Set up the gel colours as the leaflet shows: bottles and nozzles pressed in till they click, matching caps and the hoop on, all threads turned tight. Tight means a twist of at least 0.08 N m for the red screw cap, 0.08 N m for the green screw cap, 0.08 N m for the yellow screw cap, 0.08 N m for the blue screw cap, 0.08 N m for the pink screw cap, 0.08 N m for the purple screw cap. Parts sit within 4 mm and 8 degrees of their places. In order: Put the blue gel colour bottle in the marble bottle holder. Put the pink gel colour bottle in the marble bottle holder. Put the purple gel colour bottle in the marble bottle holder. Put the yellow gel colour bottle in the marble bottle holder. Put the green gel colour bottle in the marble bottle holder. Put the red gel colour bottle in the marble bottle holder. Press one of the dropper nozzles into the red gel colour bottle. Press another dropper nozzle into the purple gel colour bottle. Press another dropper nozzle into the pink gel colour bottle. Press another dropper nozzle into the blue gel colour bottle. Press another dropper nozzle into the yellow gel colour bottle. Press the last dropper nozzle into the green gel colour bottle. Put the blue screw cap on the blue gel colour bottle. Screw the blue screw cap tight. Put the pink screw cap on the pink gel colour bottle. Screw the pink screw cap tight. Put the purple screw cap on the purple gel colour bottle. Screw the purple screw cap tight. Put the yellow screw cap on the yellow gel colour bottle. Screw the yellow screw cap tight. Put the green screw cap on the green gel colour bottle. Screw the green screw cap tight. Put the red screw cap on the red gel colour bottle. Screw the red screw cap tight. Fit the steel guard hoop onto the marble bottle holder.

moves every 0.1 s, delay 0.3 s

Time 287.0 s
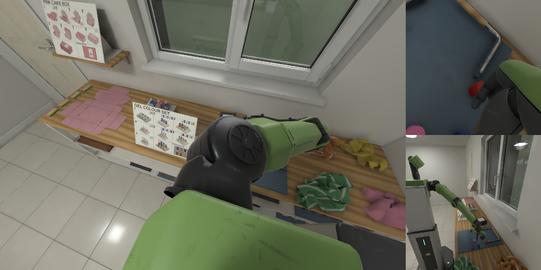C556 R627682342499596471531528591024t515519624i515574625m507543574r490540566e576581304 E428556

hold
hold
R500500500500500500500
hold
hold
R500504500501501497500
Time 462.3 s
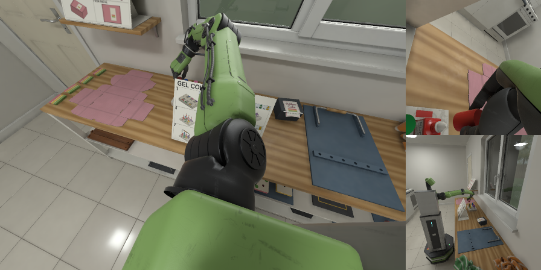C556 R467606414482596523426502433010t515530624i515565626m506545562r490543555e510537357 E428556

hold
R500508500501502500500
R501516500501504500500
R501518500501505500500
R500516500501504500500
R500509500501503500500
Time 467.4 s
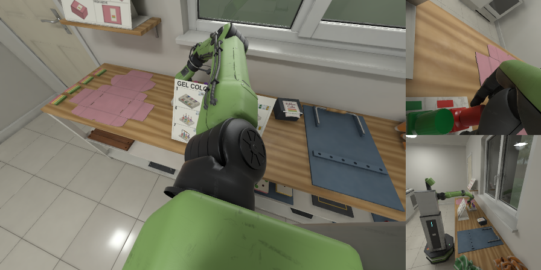C556 R469621416486594532415506447021t515523625i515576626m506543574r490540566e516542357 E428556

R485498481494499501500i500499500
R503499483491498502500i500501500
R511499483488498502500
R512499483489498501500t505506499i500501500
R519499495495499500500t507509499
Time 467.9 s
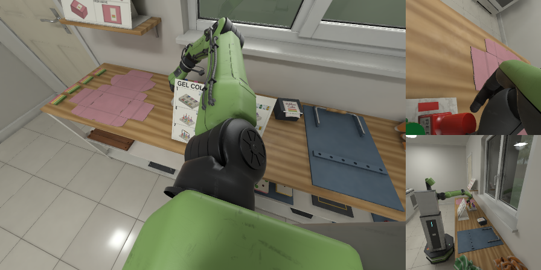C556 R464622413486594530415505447023t511518625i515569625m507543574r490540566e514540357 E428556

R525500510501500500500t505511499
R515501517506501499500t502504500
R497501515509502499500t499499500
R488500517512503498500
R490500520512503498500i500494499
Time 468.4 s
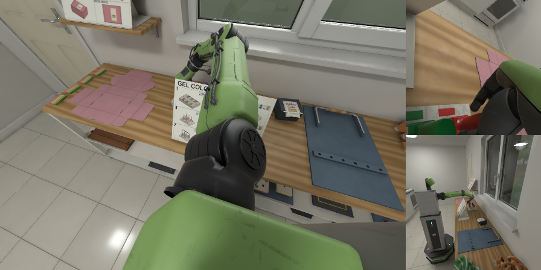C556 R472622413485596525416501446016t517526624i515572626m507543574r490540566e517543357 E428556

R497501515508502499500i500492499
hold
Ri500498500
hold
R497500499
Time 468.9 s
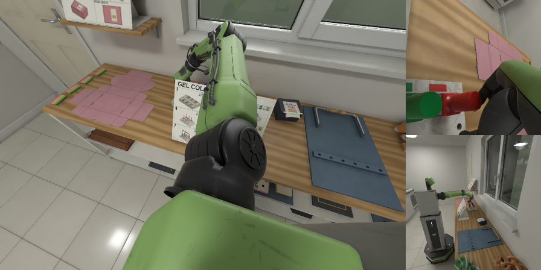C556 R469622420488591539415510449018t515524624i515571625m507543574r490540566e515541357 E428556

R484502490498499500500
R473502481496499500500i500499500
R484501481493499501500
R504499484491498502500i500501500
R513499483488498502500
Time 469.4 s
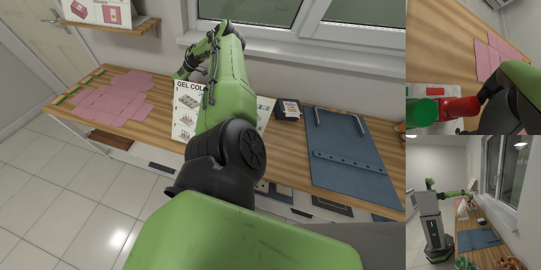C556 R463622416488592536415509448018t515524624i515569625m507543574r490540566e513539357 E428556

R512499482489498502500t505506500
R518499495495499501500t506509500
R525500511501500500500t505511499
R516501517506501499500t502505499
R497501515509502498500t499500500
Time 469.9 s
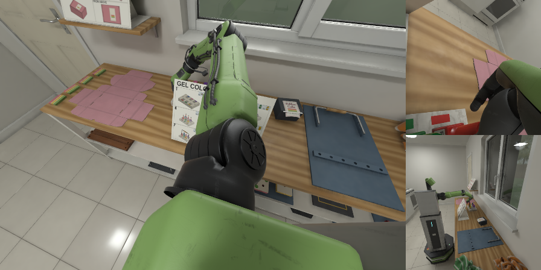C556 R467622410484596522416499445020t515521625i515570625m507543574r490540566e516542357 E428556

R488500517511502498500t498497501
R488501518512503498500i499493500
R482502505506502499500i500493499
R475500488499500500500
R485498481494499501500i500499500
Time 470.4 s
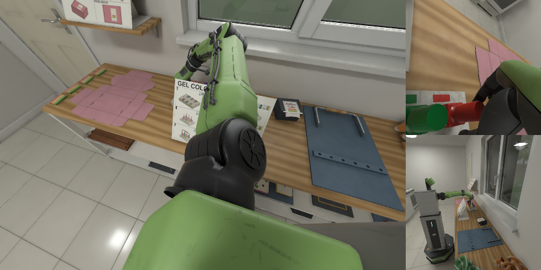C556 R469622418487592537415509448019t515524625i515573626m507543574r490540566e516541357 E428556

R503498483491498502500i500501500
R511499483488498502500t502503499
R511499482489498501500t505506499
R518499495t506509498
R526500510501500500500t505511498
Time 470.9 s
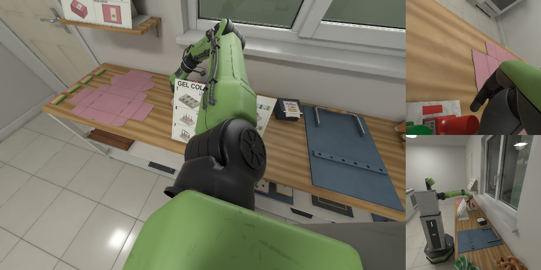C556 R465622411485595527416502446025t511516625i515570625m507543574r490540566e515540356 E428556

R515501517506501500500t501504499
R497501515509502499500t499499501
R488500517512502498500
R488501518512503497500i499494500
R482501505506502499500i499493500
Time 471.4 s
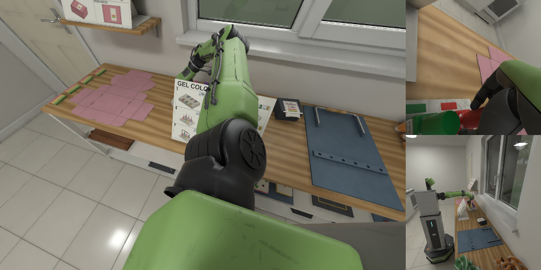C556 R470622414485595529416503446019t516525624i516575626m507543574r490540566e516542357 E428556

R475500488499500500500i500496500
R485498481494499501500i500499500
R503498484491498502500i500501500
R511499483488498502500i500501500
R511499482489498502500t504506500
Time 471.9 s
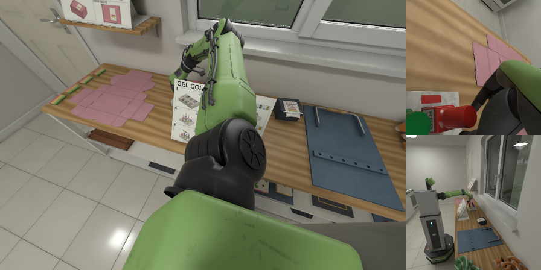C556 R462622415487593534415508448020t514521625i515569626m507543574r490540566e513539357 E428556

R518499494t506509499
R525500510501500500500t505511499
R515501517506502499500t502505499
R497501516509502498500t499499500
R488500517512502498500
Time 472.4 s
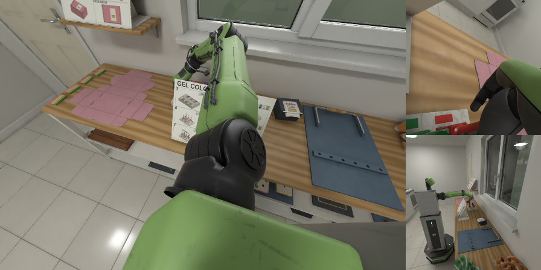C556 R471622411484596523416500445017t516525624i515570626m507543574r490540566e518543357 E428556

R488500518512502498500i499494499
R482501505506502499500i500493499
R475500488499501500500i500495499
R485498481494499501500i500499500
R503498483491498502500i500501500
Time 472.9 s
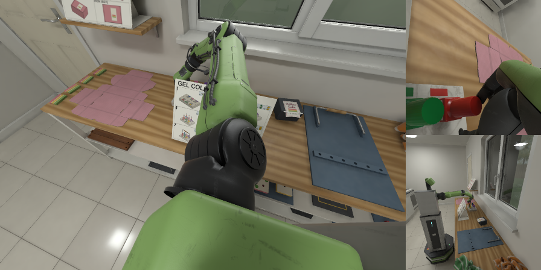C556 R467623418488592538415510449018t515524624i515570625m507543574r490540566e515541357 E428556

R511499483488498502500
R510499482489498501500
R509499492495499500500t508509499
R509500505502501500500t507512499
R505501512506502499500t504509499
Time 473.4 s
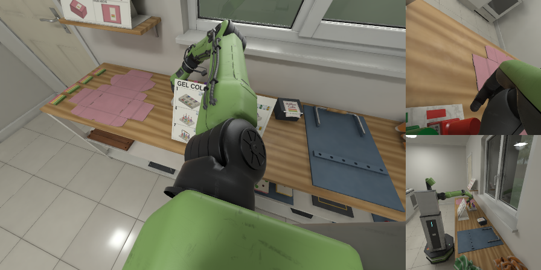C556 R465622409485596523416500446026t511515625i515570625m507543574r490540566e515541356 E428556

R500501512506502499500
R497500506t498499500
Rt497497500
Rt497496500
hold
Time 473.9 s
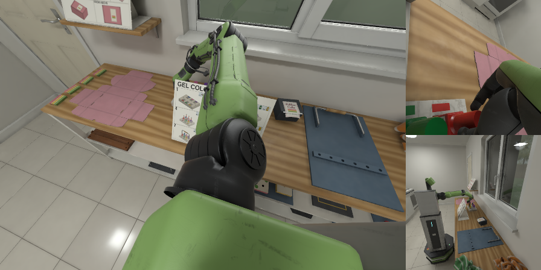C556 R467623413486595529415504447015t518527624i515570625m507543574r490540566e516541357 E428556

hold
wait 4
Rt500507500i500496500
Rt500510500
Rt500504500i500496500
Rt500498500i500495500
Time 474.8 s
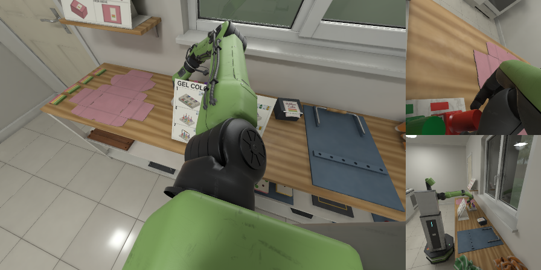C556 R467622414486595529415504447019t515523624i515570625m507543574r490540566e515541357 E428556

Rt500497500
Rt500499500i500497500
Rt501508498i501494498m500500499
Rt501515497i502488496m500500497r500500497
Rt502519495i503483494
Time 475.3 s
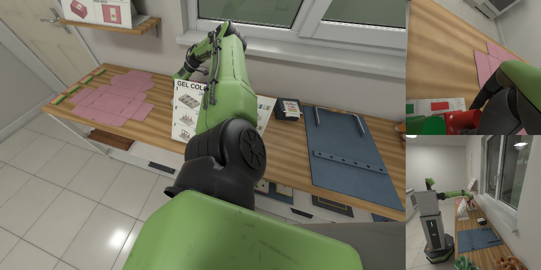C556 R467622414486595529415504447013t515525624i515565626m507543574r490540566e516541357 E428556

Rt501518495m500500497r500500497
R499500500496508495500t501518495i503483494m500500497r500500497
R497500502488523487500m500500497
R496499503483534484500m500500497r500500497
R496500503483537488500t503517495m500500497r500501497
R499500503485537494500
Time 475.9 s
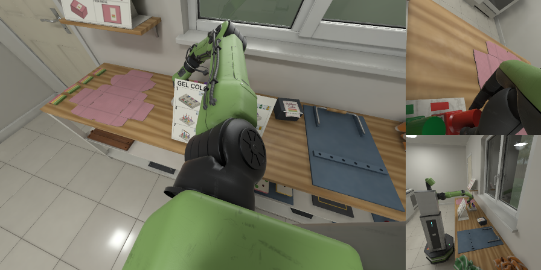C556 R467623414493596526411506454010t515529624i516563625m507543569r490540561e511540357 E428556

R500500503486536498500t507519494i501485495m500500497r500501498
R501500503487536501500t509519494m500500497r500501498
R502500504486536502500t511519494m500501498
R502500503488529502500
R501501502494515501500t513518495m500501499r500501499
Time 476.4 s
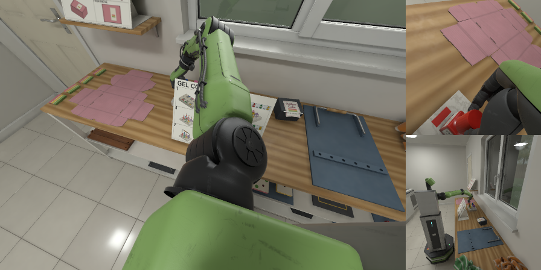C556 R467623414513599493402514513009t509528624i516562624m507543565r490541558e507539357 E428556

hold
R500500498500501500500
Rt513518495i502485495
hold
Rt507509498i501492498
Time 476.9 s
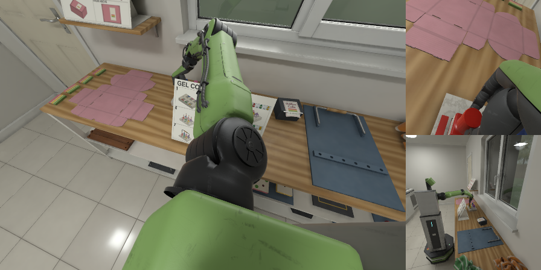C556 R467623414505597477410514542009t509529623i516563625m507545563r490543556e508540357 E428556

Rt499500500i500499500
Rt500498500i500501500
Rt501497500i500502500
Rt502496500i500503500
Rt503495500i500505500m500499503r500499502
Rt504496501i500505500m500499506r500498506
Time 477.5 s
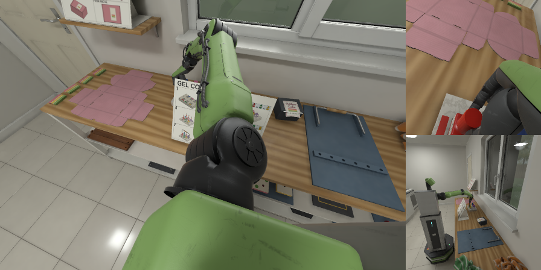C556 R467623414505597477411514542012t508527623i515565625m507545563r490543556e509540357 E428556

Rt504498501r500498508
Rm499500506r500498506
Rt502500500m499500506r500499504
R500495500499499500500r500500503
R500487500498499501500
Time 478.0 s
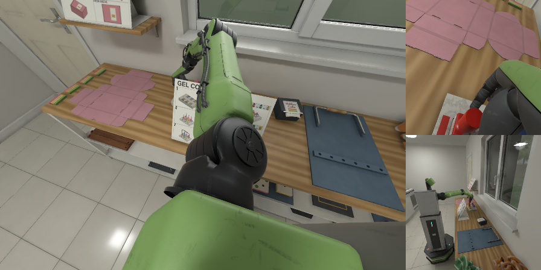C556 R467623414505597477411515542020t513522624i515571625m507543569r490541562e509540357 E428556

R499479500496498501500
R500475500495498501500
R500478500496498500500
hold
hold
